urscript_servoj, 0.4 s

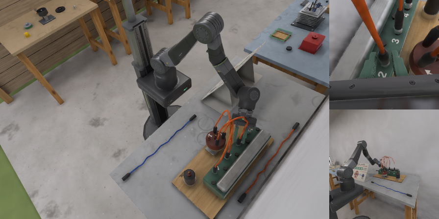R joints -9 50 90 -71 49 126, 673 -82 1005, 34 -66 -66, -89 -45 -1, 29. Torso joints 530. Base. Camera 873 -585 1976, -50 32 -80, 68 72 -14
servoj([-0.1629, 0.8804, 1.5659, -1.2363, 0.8533, 2.2075])
rq_move(189)
set_torso([0.530])
set_base([0.000, 0.000, 0.0000])

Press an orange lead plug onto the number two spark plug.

servoj([-0.1713, 0.8693, 1.5692, -1.2250, 0.8610, 2.1994])
rq_move(193)
set_base([0.000, 0.000, -0.0001])
